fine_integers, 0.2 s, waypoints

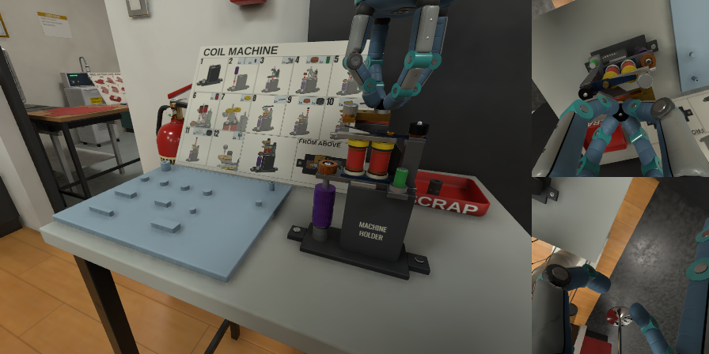R 404 -240 244, 0 -1 -100, -34 -94 1, 30, tips 0 -21 111, 94 0 111, 0 22 111, -93 0 111. L 456 17 187, -1 -1 -100, -44 90 0, 10, tips 0 12 122, 11 0 123, 0 -11 123, -12 0 123. Base. Head 22 24. Camera 163 34 213, 85 34 -41, 37 -93 0
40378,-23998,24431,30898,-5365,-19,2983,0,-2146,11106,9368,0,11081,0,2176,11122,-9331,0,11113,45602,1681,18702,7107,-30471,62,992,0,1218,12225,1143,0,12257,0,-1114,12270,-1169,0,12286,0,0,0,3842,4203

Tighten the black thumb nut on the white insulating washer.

40349,-23978,24446,30896,-5365,-13,2977,0,-2171,11110,9678,0,10781,0,2186,11115,-9654,0,10800,45598,1724,18863,7238,-30430,59,0,0,518,11825,43,0,11657,-100,-14,11670,31,0,11586,12,-1,4,3840,4196
